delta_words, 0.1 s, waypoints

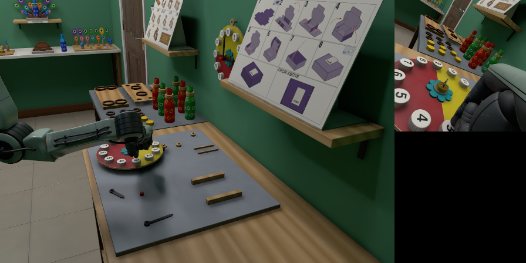R -202 534 967, -6 96 26, 8 -26 96, 0, tips 27 53 97, 23 58 149, 8 52 90, -14 48 79. Base. Camera 610, 1 42 91, 100 -2 0

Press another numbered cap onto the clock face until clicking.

R right 1 up 1 away 2 tipaway 0t501501500i499499500m500500501r500500501 B500500500
